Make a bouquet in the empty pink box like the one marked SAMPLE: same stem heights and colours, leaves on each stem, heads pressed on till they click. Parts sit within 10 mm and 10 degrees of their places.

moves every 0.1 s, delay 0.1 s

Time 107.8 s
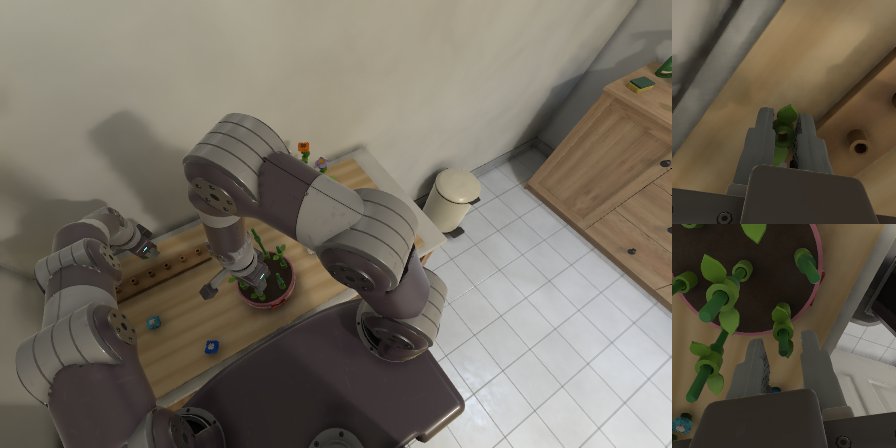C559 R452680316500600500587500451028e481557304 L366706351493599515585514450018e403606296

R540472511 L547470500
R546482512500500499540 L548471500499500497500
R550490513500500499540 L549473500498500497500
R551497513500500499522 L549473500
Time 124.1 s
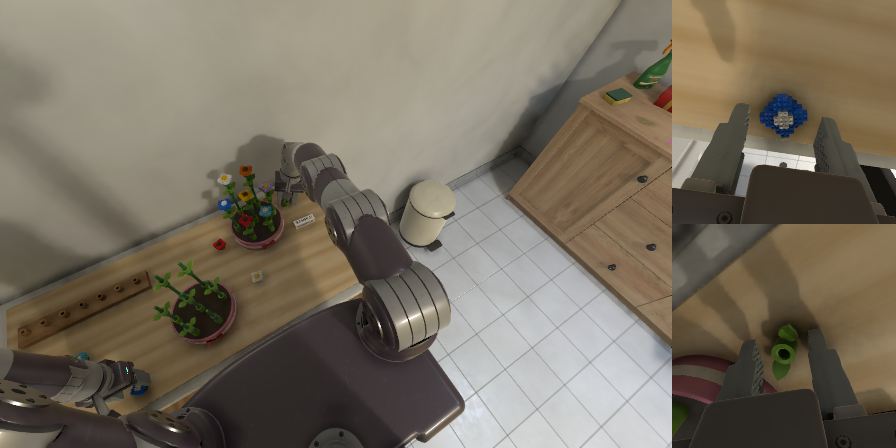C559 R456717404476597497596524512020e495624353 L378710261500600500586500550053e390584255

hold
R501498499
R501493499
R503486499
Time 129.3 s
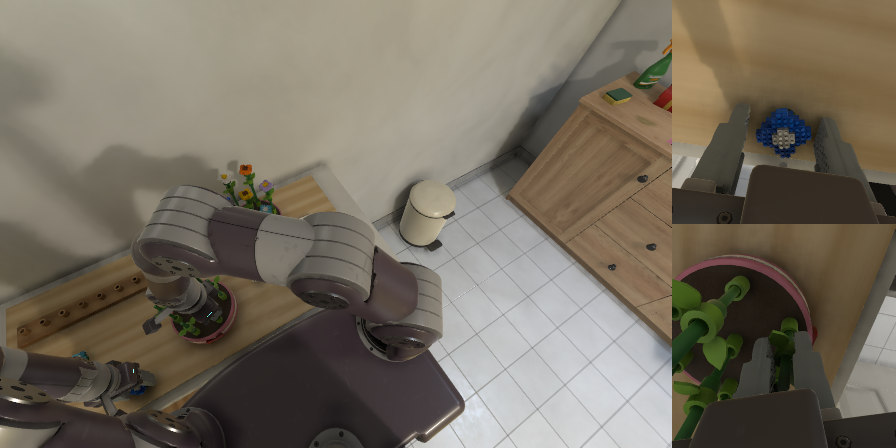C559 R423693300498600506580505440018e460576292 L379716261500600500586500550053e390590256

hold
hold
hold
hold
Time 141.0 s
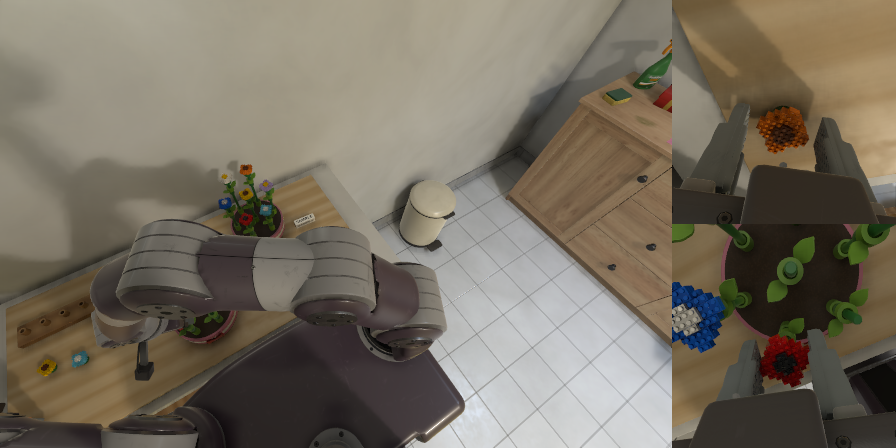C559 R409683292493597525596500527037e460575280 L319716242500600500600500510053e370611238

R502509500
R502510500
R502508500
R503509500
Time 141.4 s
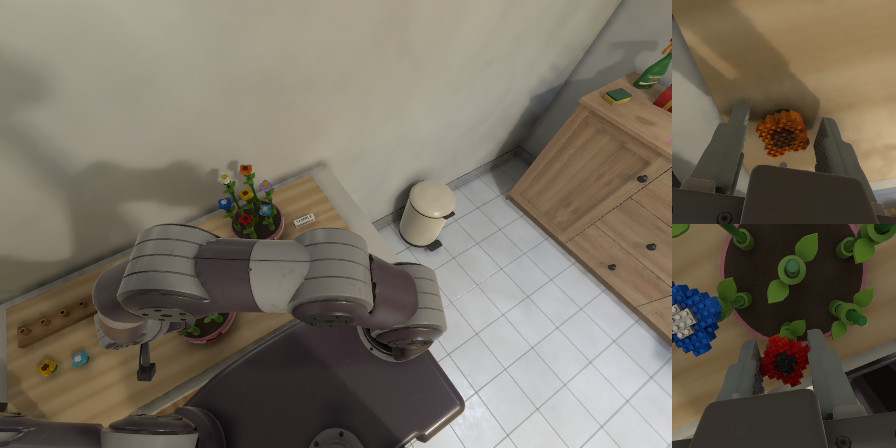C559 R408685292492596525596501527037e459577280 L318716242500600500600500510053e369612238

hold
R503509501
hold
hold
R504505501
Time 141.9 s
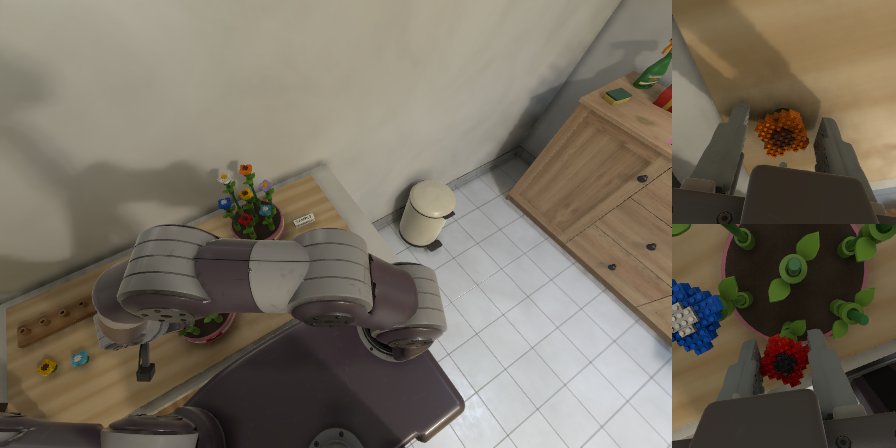C559 R408685292492596525596501527037e459577280 L318716242500600500600500510053e369612238

R504502501500500499510 L501499501500500500460
R503501501 L501499501500500500460
L501498500500500500460
L502498499500500500490
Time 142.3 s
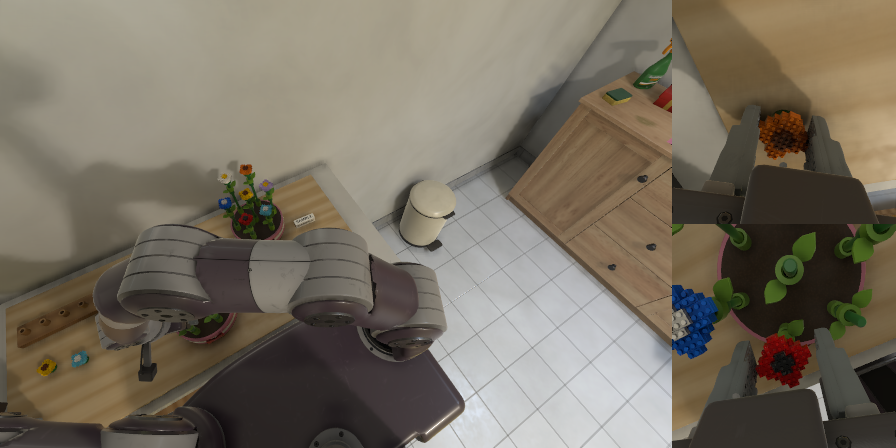C559 R409685292493597525596500527047e459577280 L319716242500600500600500510037e370612238

R502497500 L502498499500500500490
R502491500 L502494500500500501490
R502483500 L502489501
R506471502498502500500 L506485505500499500500
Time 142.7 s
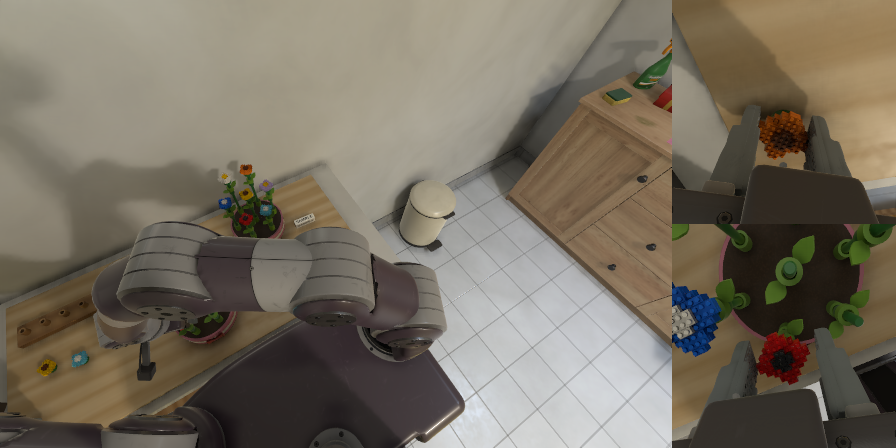C559 R410681292493597525596500527047e461574280 L319714242499600500599501510037e370609238

R513463506496504499500 L513483511500498499500
R524466514495505498500 L522478519500496500500
R535476522494506498506 L529474527500494500500
R543491528494506499500 L533472531501492499500
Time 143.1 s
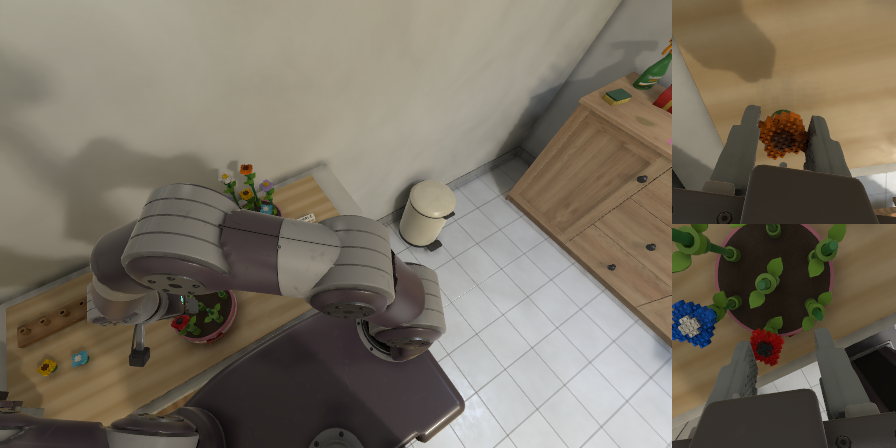C559 R418668298496598519598500521049e469562286 L327706250499600499599501516037e374597243

R547502531494507499500 L535472533501492499500
R547511530494507498500 L535473532500492499500
R546516529494506498500 L535473532500492499500
R546519529494506499500 L535473533501492499500
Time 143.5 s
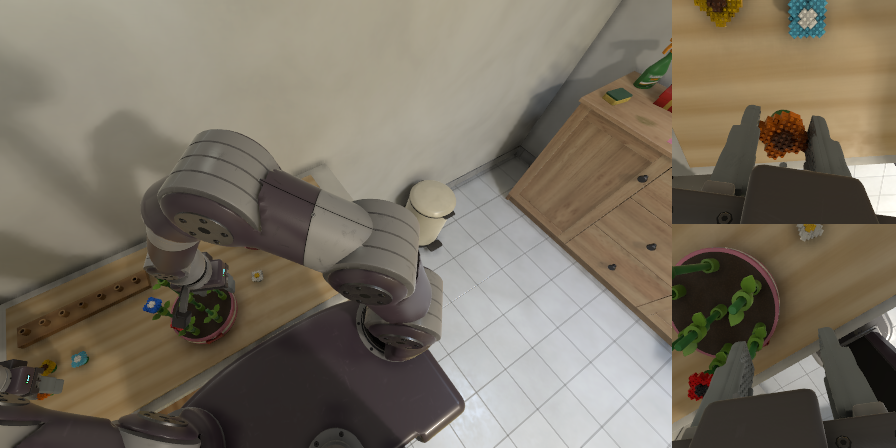C559 R437672311499600509599500512053e476558296 L341694263499600499596501528037e382582251

R545519529495506499500 L536473533501492499500
R544519528495506499500 L536473533500493499500
R544520528495507499500e509507533 L535473533500493499500
R544520529497507500500e510509535 L535473533501492499500e529478514
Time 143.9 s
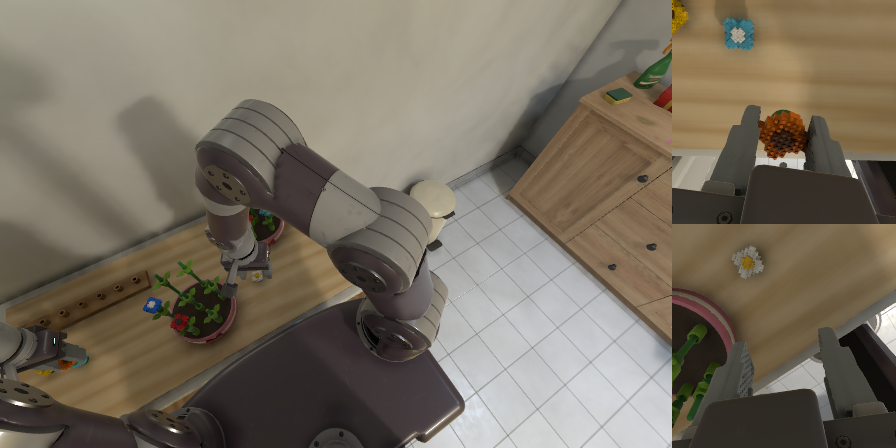C559 R455681324500600501600500502053e481561309 L356684277500600499593501538037e393570258

R545520530499506500500 L535473533501492499500
R545520530500506500500 L536473533500492499500
R544520530501506500500 L536473533500492499500
R544520530501506499500 L535473533501492500500
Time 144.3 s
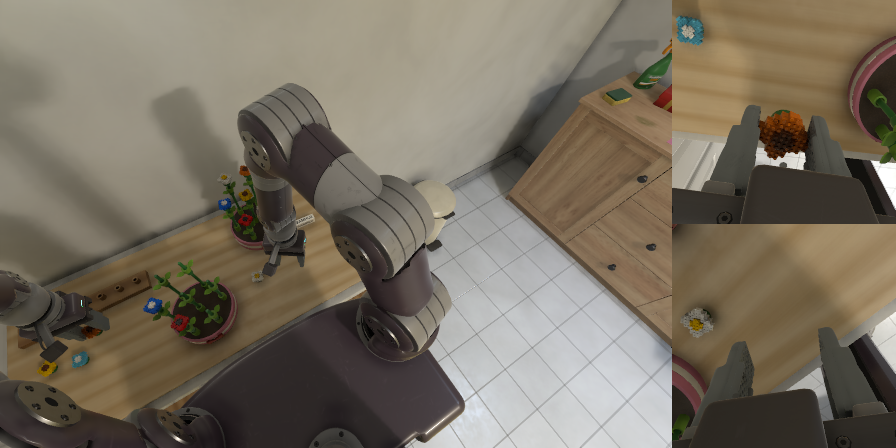C559 R474691337499600499600501493053e488566323 L371673291500600499587501549037e406562263

R544520530501506499500 L535473533501492500500
R544520530501506500500 L535473534500492499500
R544520531501506500500 L536473534500492498500
R544521531501507500500 L536474535501492499500
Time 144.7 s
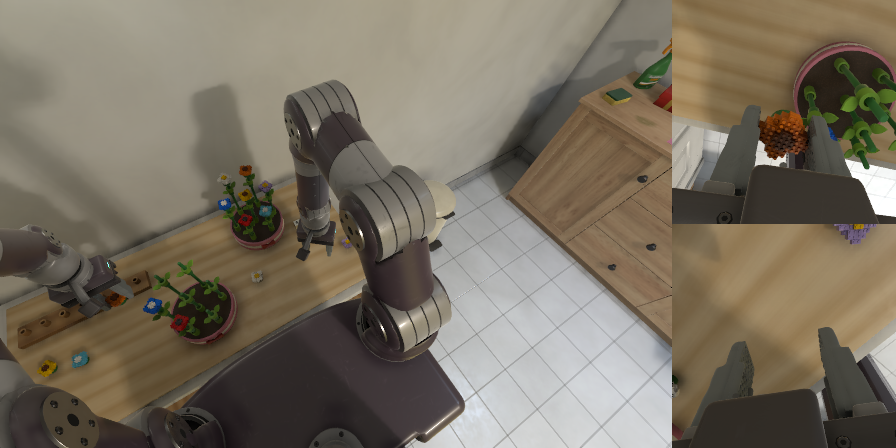C559 R492699350500600499599500484053e499574337 L386661305499600499581501559037e417555266

R542521530501506499500 L537477534501493499500
R537518526501505499500 L536481534501493499500
R530515520501504500500 L536486534500492499500
R518511512501503500500 L530497529500493499500
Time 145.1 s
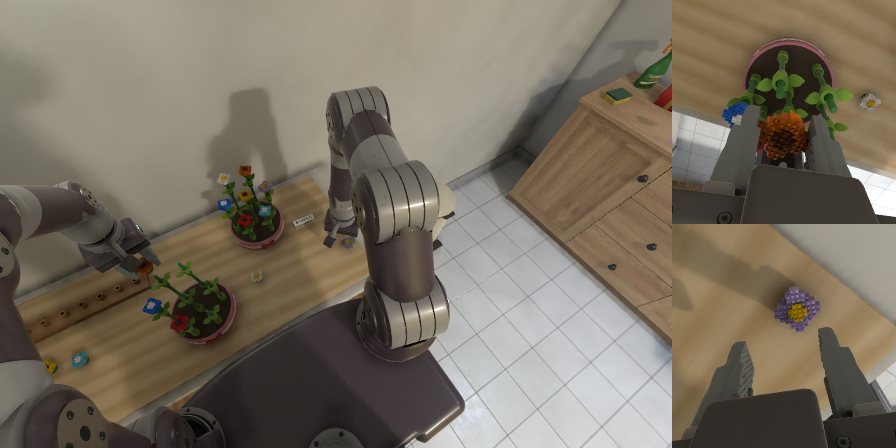C559 R507708361499600500597500476053e512582346 L401654319500600499574501568037e425553271

R508508506 L523508521501495499500
L512513512501497500500
R500500499 L504514504501498500500
L500508500
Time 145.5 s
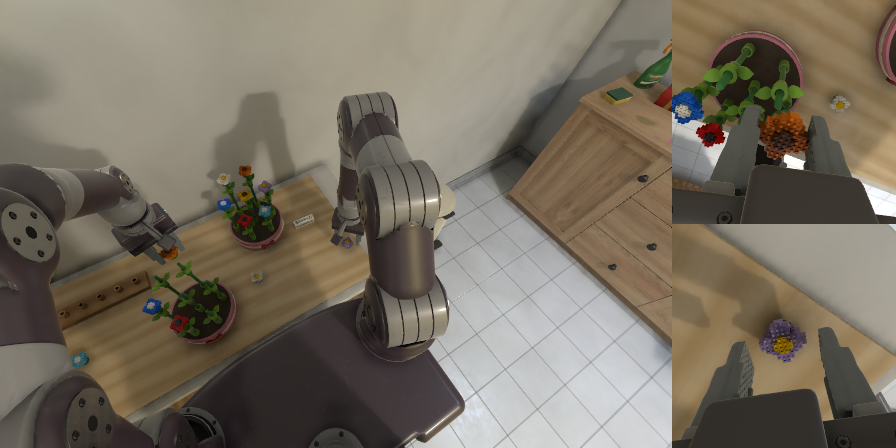C559 R509710363500600500597500475053e513584347 L408658325500600500570500571037e427556276

hold
hold
hold
hold
R499499499 L500500499
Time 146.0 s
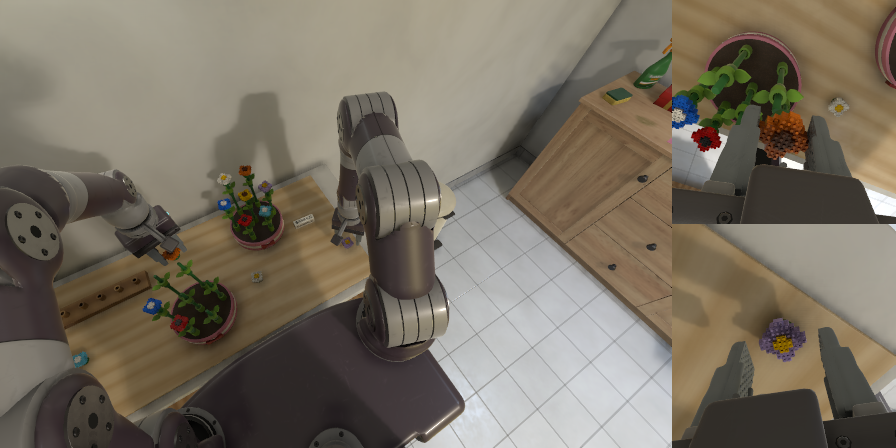C559 R509710363500600500597500475053e513584347 L408659325500600500570500572037e427557276

R498499498 L499500498
hold
hold
hold
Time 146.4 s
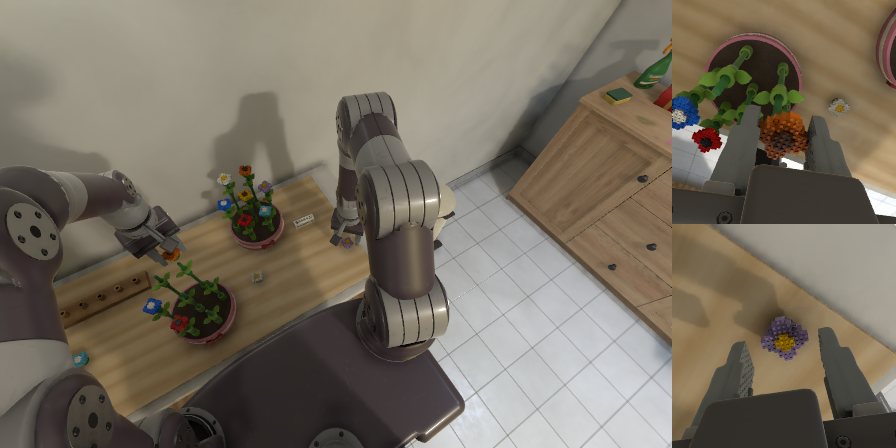C559 R509710362500600500597500475053e513584347 L407659325500600500570500572037e427557276

R500505499500499500500 L501504496
R500510499 L501508494
R500513499500499500500 L500508494
R500513500 L500505496
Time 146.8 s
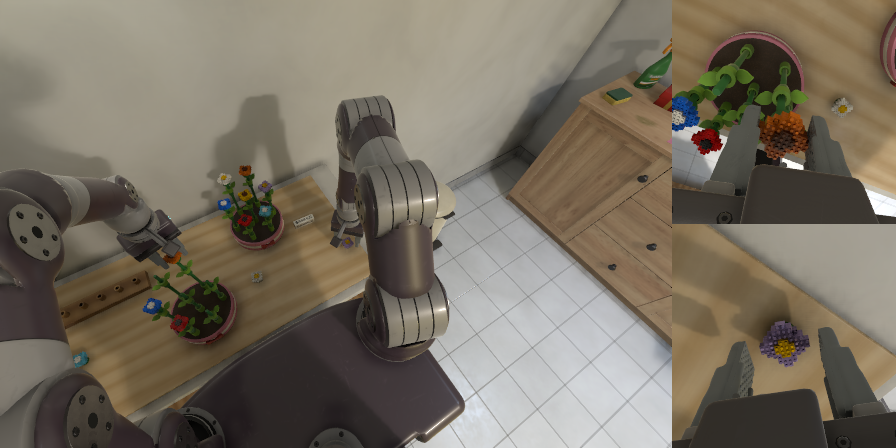C559 R509714362500600500597500476053e513588348 L408662323500600500570500572037e426557276

R500509499 L500505497
R500505499 L500506498
L500507499
L500508499
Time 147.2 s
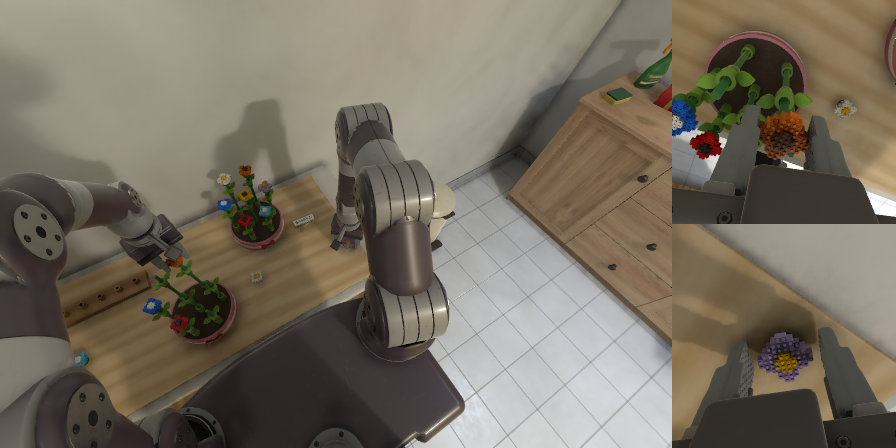C559 R509717362500600500597500477053e512591349 L408665323500600500570500572037e426559277

L500508499
L500509498
L501509498
L500509499
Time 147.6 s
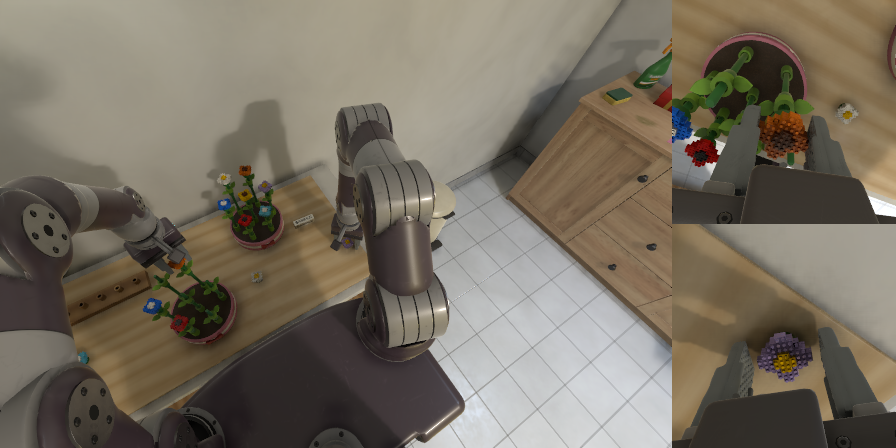C559 R509717362500600500597500477053e512591349 L407668323500600500570500572037e425560279

L500509498
hold
L500509497
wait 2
L500505497
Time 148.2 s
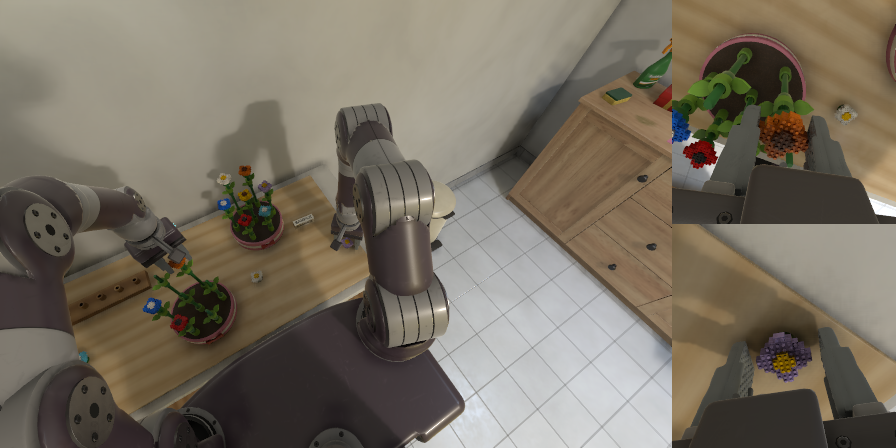C559 R509717363500600500597500477053e512591350 L407668324500600501570500572037e425561279

L501502497
L503501497
R500499499500500500460 L505501497499500500510
R500499499500500500460
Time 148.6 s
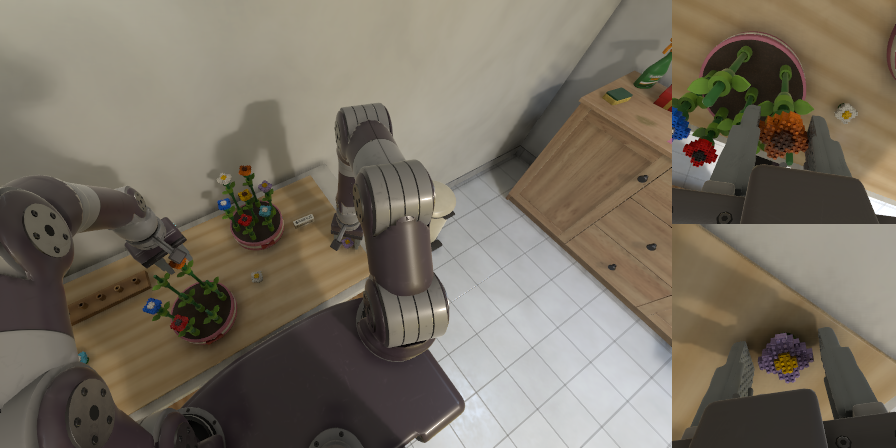C559 R509717362500600500597500477038e512591349 L408668323500600500570500572046e426560278

R500499499500500500461 L502501499
hold
R500498499 L500498499
R500494499 L500492498
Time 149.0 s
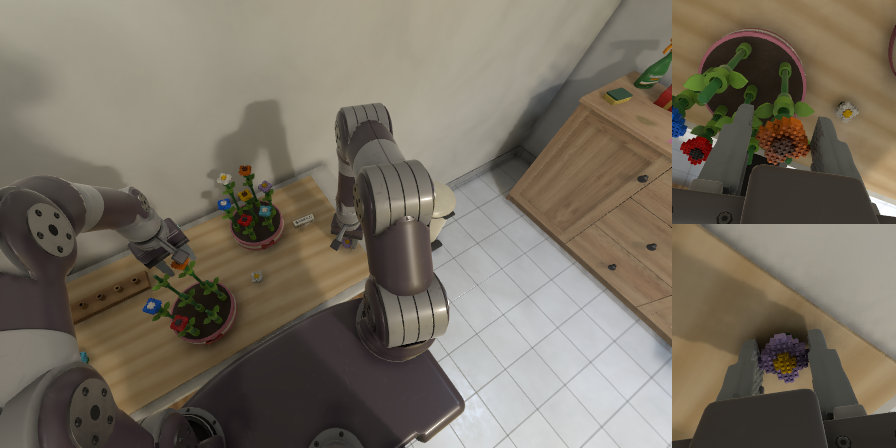C559 R509717362500600500597500477037e512591349 L409668323500600499570501572047e426560278

R499490498 L500485498
R493487494500498500500 L497473497501501500500
R484484491500496500500 L491465494500503500500
R472480485500493500500 L481471487500503499500
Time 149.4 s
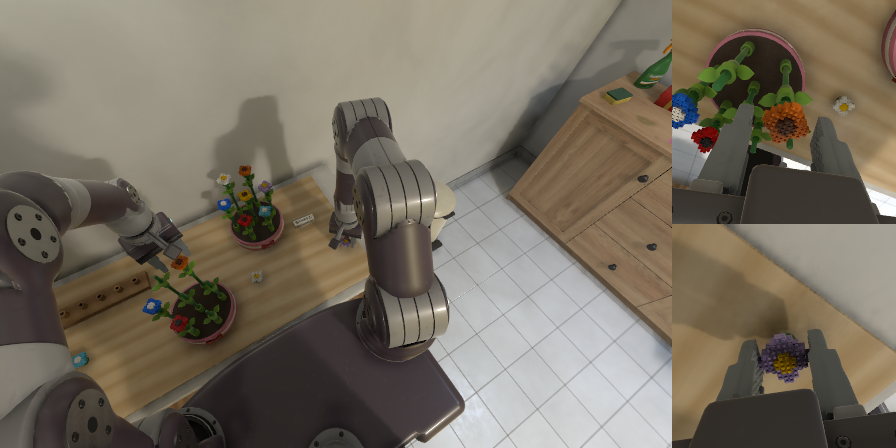C559 R505712360500600500598500479037e509586347 L407658322500600500571500570047e427555273

R462477480500490500500 L471481482500503499506
R457476477500489500500 L463497478499504500500
R456475476500489500500 L458509475499505501500
R455476476499489500500 L457518474500504501500
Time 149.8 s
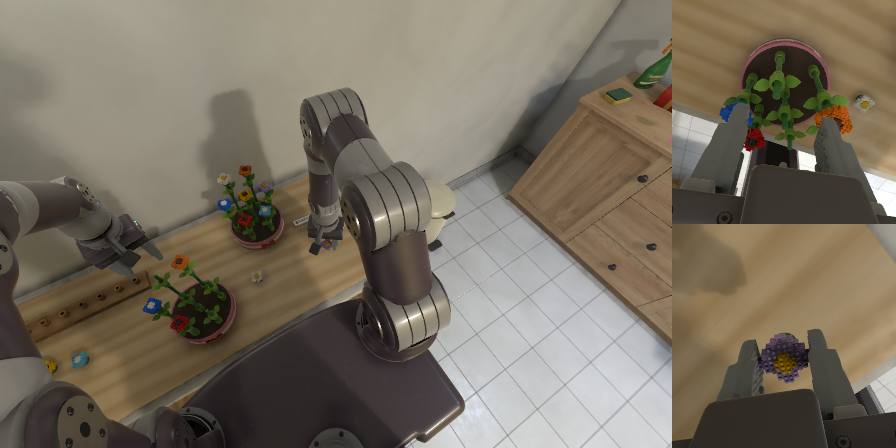C559 R489702352500600501600500495037e497576337 L393655314500600500575500566053e421553269

R455476476499489500500 L458523474500504500500
R455476476499489501500 L460527475500505500500
R454476476499488501500 L460529476500505501500
R455477475499488500500 L460529476500505502500
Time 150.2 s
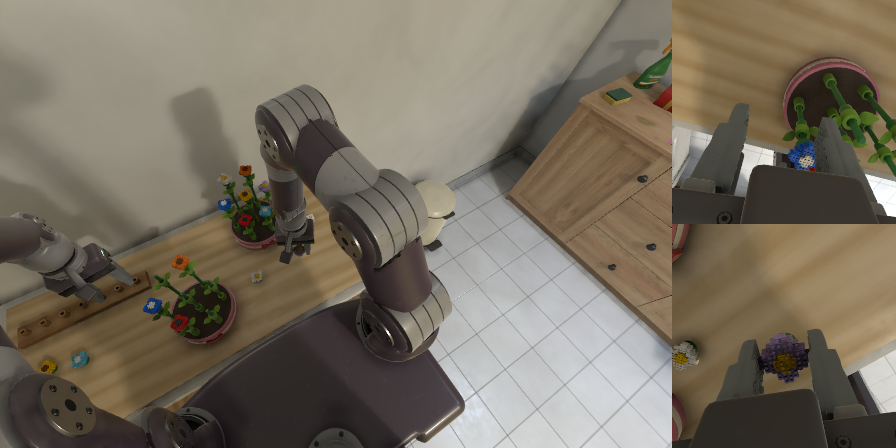C559 R469692342501600500599499512037e485568325 L375666304501600500580499560053e409560268

R455476476500489501500 L461528476500504501500
R455476476499489501500 L461528476500504501500
R455476476499488501500 L461528476499505501500
R455477476499488500500 L461529476499505501500
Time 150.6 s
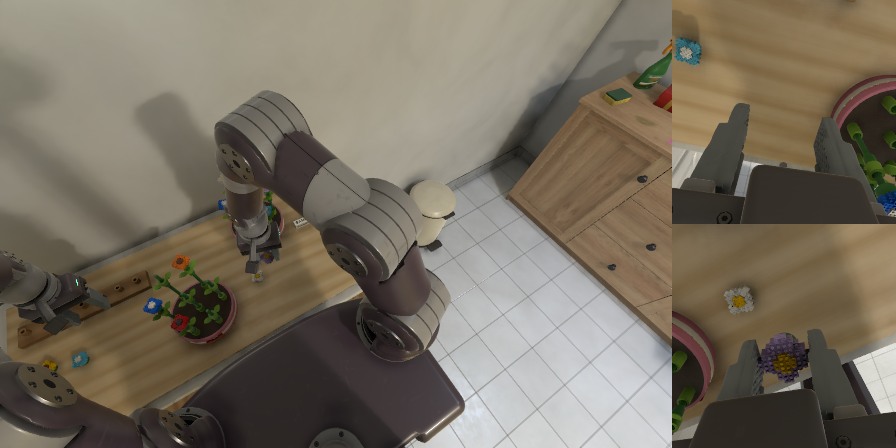C559 R450681331500600501596500528037e479563313 L358678295501600500584499555053e396571267

R455477477499489500500 L461529476500504501500
R455477477499489501500 L461529476500504502500
R456477477499489501500 L462529476500505502500
R461480479499490500500 L462528477500505501500
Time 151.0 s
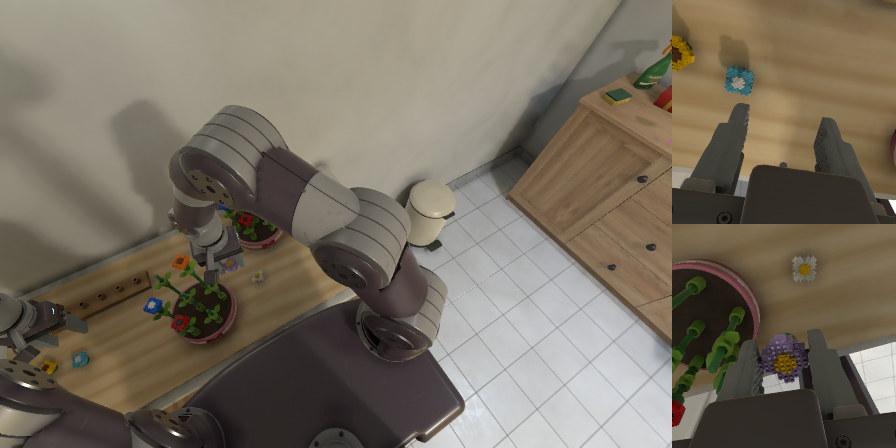C559 R431672321501600500590499543037e473562304 L341691285501600500587499549053e384584263

R468483482500491501500 L462528477500505501500
R480491489500495501500 L462529477500504501500
R491498495499498500500 L463528477500504501500
R498500499499499500500 L469525480500504502500
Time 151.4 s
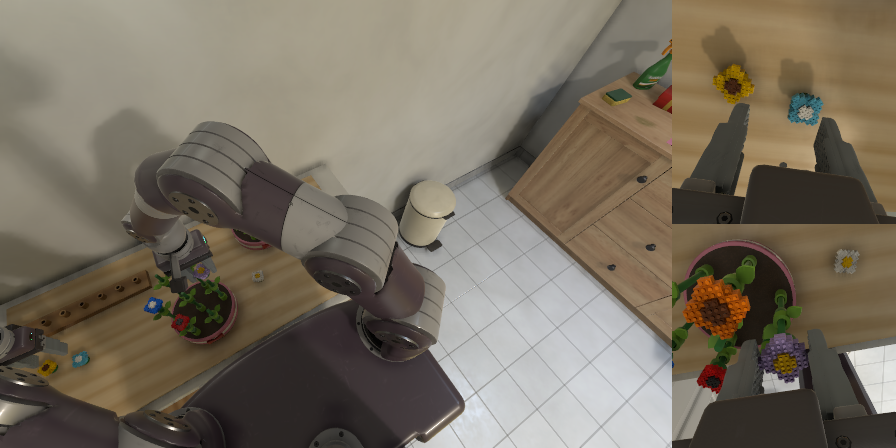C559 R421668316501600500586500551037e470563301 L324703276502600500590499543053e374602257

R501500500 L477520485500503502500
L487514491
L495509496
L499504499
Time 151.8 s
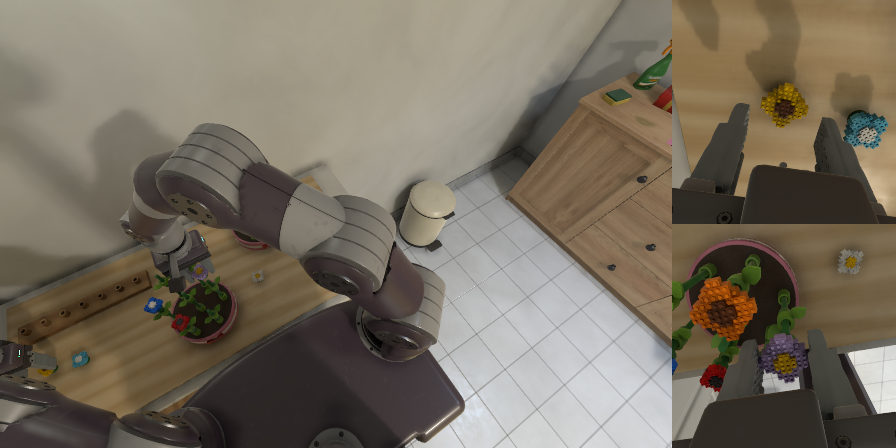C559 R421668316500600500586500551037e470563301 L317710271501600500591499541053e371613254

hold
R501499499 L501499500
hold
L501499500500501500500
hold
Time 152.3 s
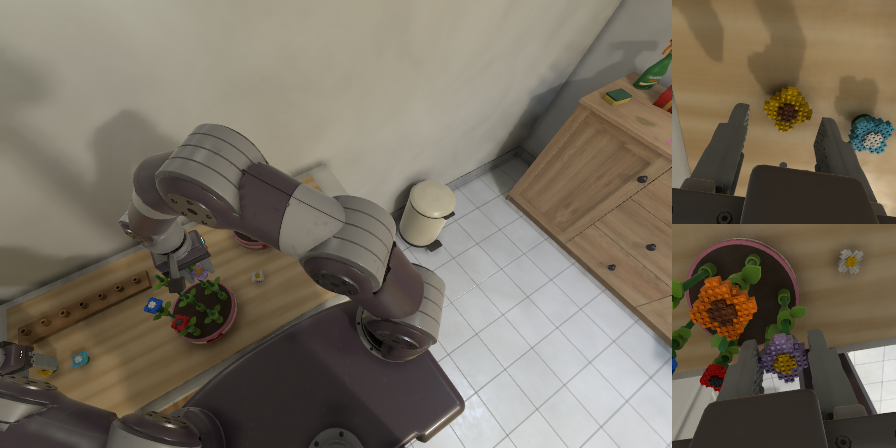C559 R421668316500600500586500551037e470563301 L317710271500600500591500540053e371614254

R503499500
hold
hold
hold
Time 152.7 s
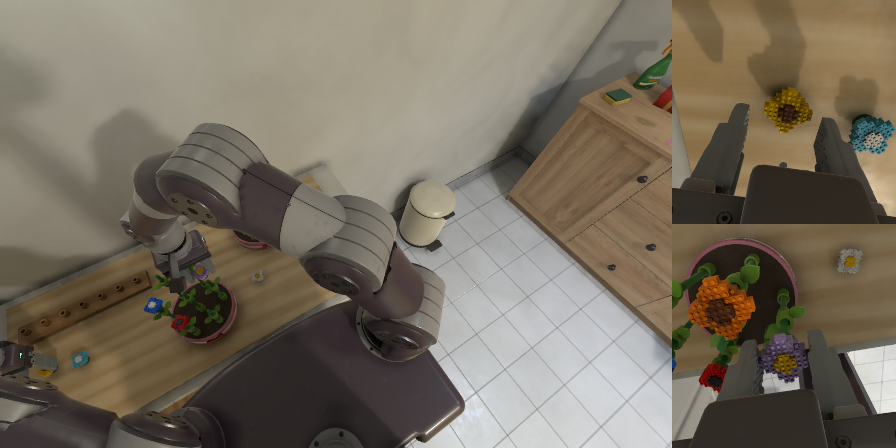C559 R421668316500600500586500551037e470563301 L316710271500600500592500540053e371614254

R503506497 L502499503
R505512495 L502500506500501500500
R504512496 L501504504
R502508498 L502509501500501500500
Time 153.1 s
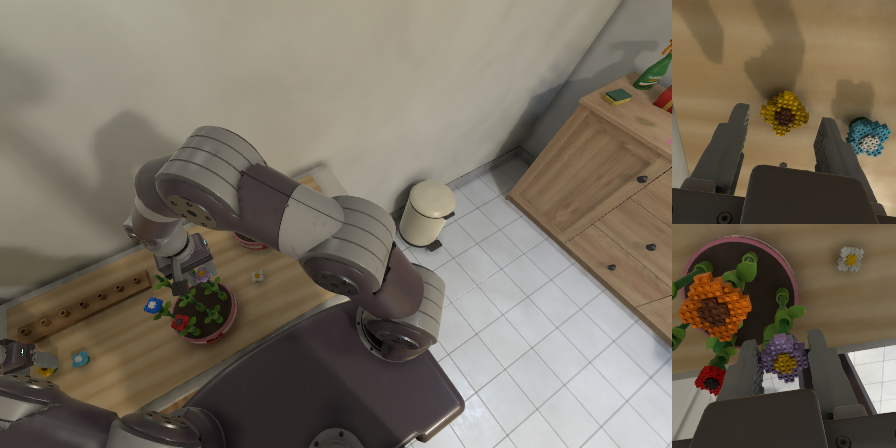C559 R422671315501600500586500551037e469565301 L316711273500600500592500539053e371616255

R501507499 L502511500
R502507499 L501510499
R502508500 L502507499
R502509500 L502503500
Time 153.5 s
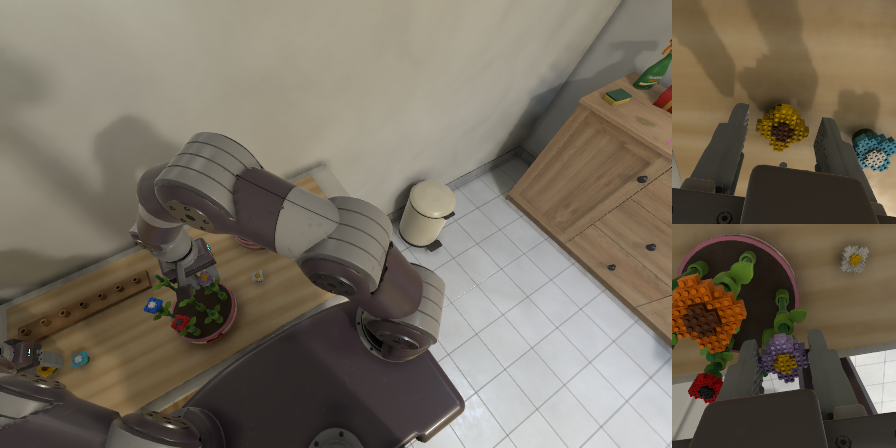C559 R422675315500600500586500551037e468567301 L317716273501600500592499538053e372620255

R502509500 L501501500
R502509500
R502510499500500500500
R503511499
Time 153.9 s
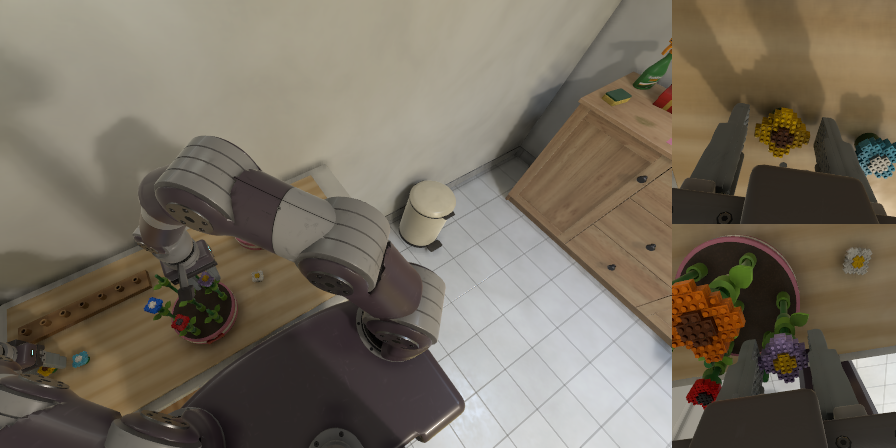C559 R421676315500600500586500551037e466568302 L316716273500600500592500538053e371621256

hold
hold
hold
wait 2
L502498501
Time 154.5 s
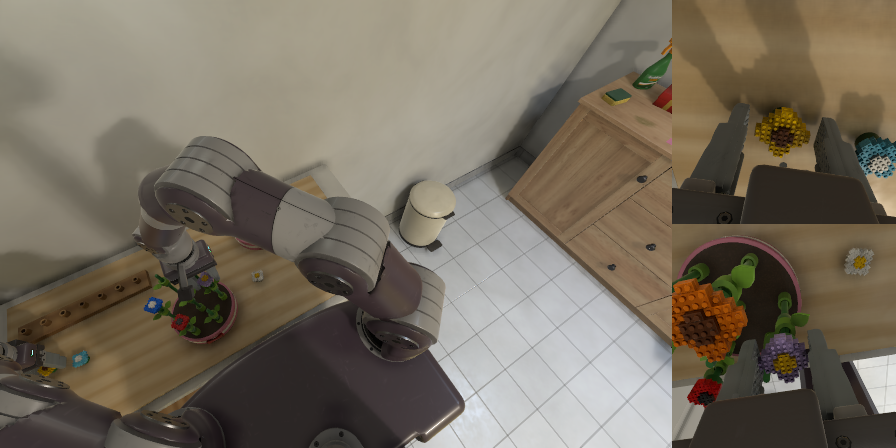C559 R421676315499600500586501551037e466568302 L316716274500600500592500538053e371621256

hold
hold
L500499501
hold
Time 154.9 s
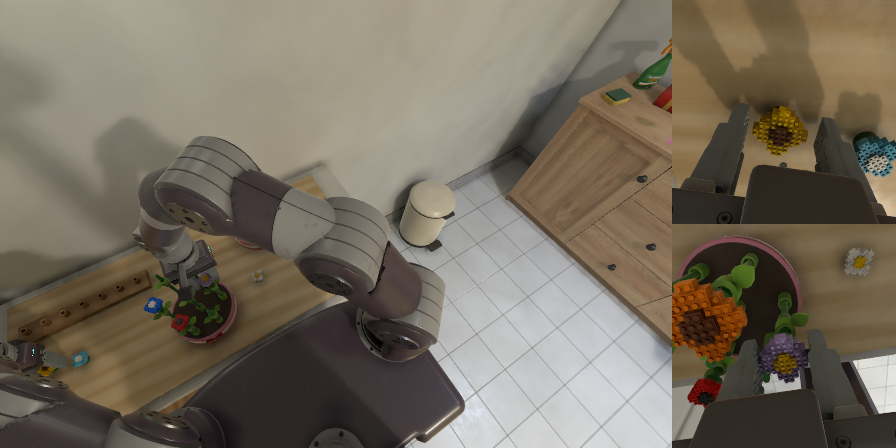C559 R421676315499600500586501551037e466568302 L316716274500600500592500538053e371621256

R504510500
R504506500 L500500501
R504502500500500499510 L499500501500500500460
R503502500 L500499500500500500460
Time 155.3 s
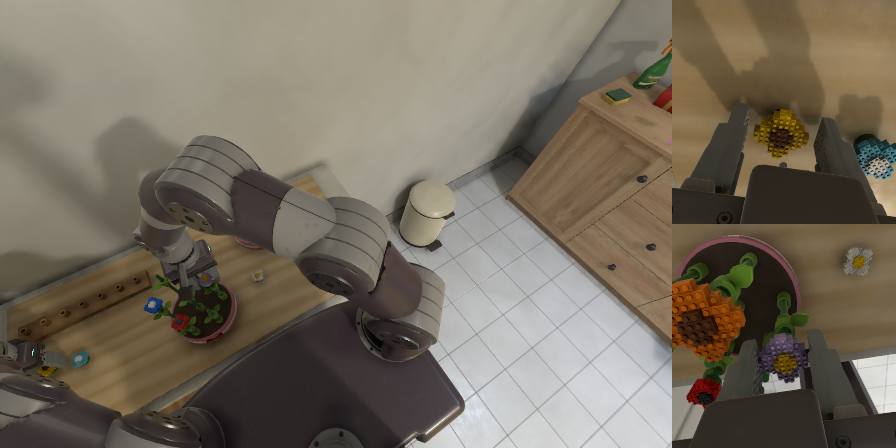C559 R422676315500600500586500551047e467567302 L316716274500600500592500538042e371622256

L501499499500500501460
R501498499 L502499499500500501490
R502497499 L502498499500500500490
R501492499 L502492499500500500490
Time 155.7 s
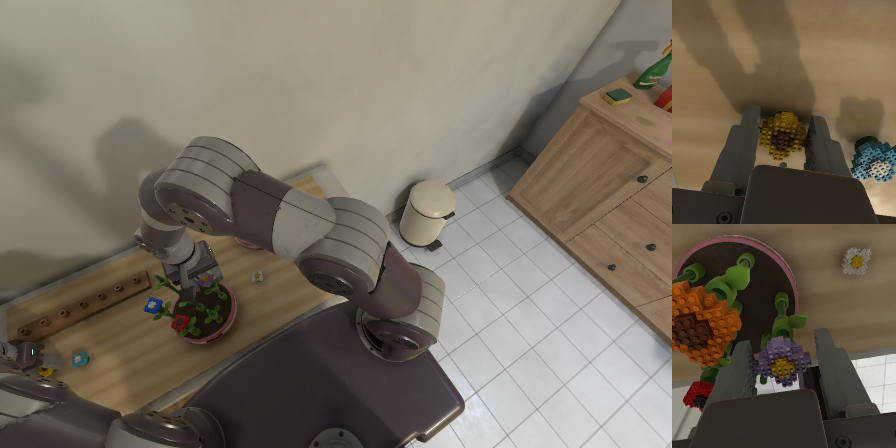C559 R422677315500600500586500551047e467567301 L316716274500600500592500538038e371621255

R502485500 L503483500
R505475502501497501500 L510469503500499500500
R509467506502494502500 L519459507
R518471513502492501500 L529457511500498500500
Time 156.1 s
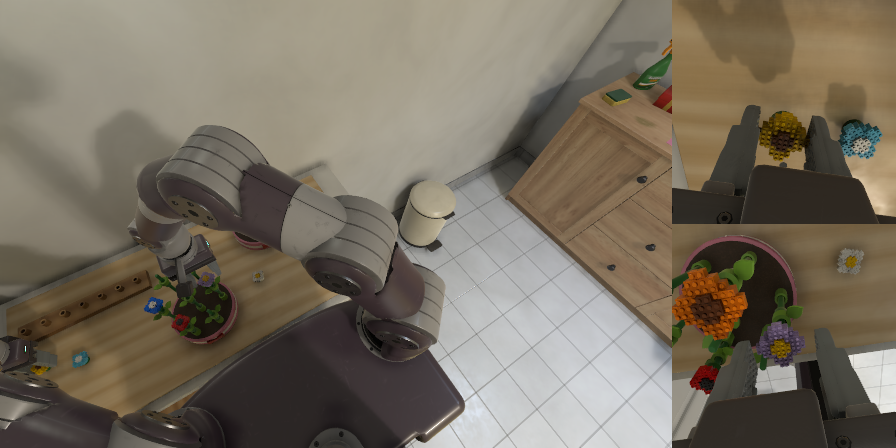C559 R424667316499600501583500555047e473560300 L320705275499600500592501539038e374606256

R525482520502492501506 L538460515500498499500
R529497525502491502500 L543464518500498499500
R530511526503491502500e508498507 L545468518500498499500e522455512
R526526522503490502500 L547471519500498499500
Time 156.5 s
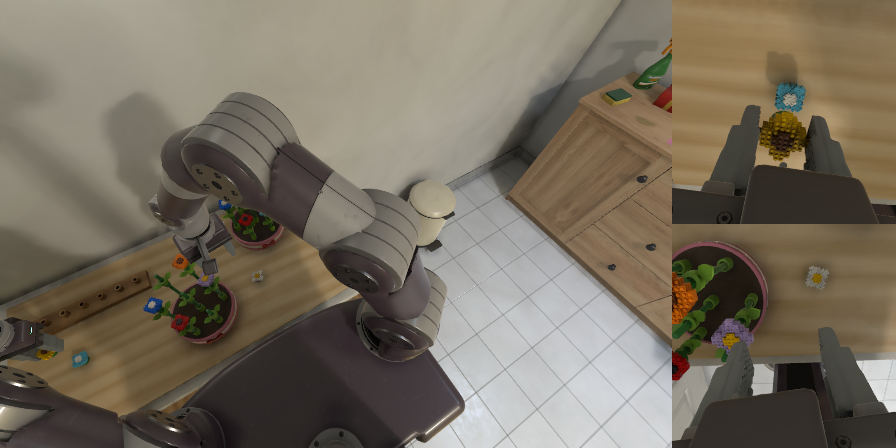C559 R435665326496600504575500566053e480556304 L337690282499600500591501542038e382584261

R521539517503490502500 L548474519
R516548512503489502500 L550475520500498498500
R510550508503489503500 L549475520
R507551506503490503500 L549475519500498499500
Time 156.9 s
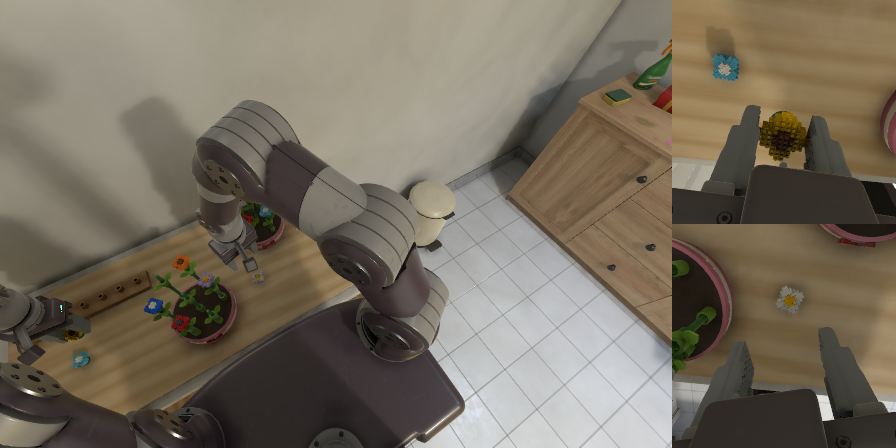C559 R441684332492599507564500577053e476566311 L357680290499600500589501545038e395570265

R505551503503490503500 L550475519500498499500
R503549502502490504500 L551475520500498499500
R501544501502491504500 L550476520500498499500
R501532500502494503500e497530504 L550477520500498499500e518489503
